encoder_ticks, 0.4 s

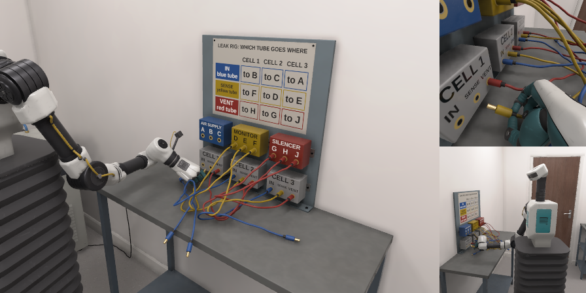R joints 16 9 69 -39 -67 127, 528 -436 26, 58 -16 -80, -26 -97 0, 0, tips 17 37 106, 19 57 107, 7 45 63, -10 42 56, -22 42 51. Torso joints 443. Base. Camera -557 -994 636, 86 37 -36, 40 -91 1
2232,2155,2838,1600,1288,3490,0,17,37,106,19,57,107,7,45,63,-10,42,56,-22,42,51,443,0,0,2048

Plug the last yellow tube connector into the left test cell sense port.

2295,2147,2756,1600,1260,3573,0,18,41,104,19,53,105,7,45,63,-10,43,56,-22,42,51,443,0,0,2048
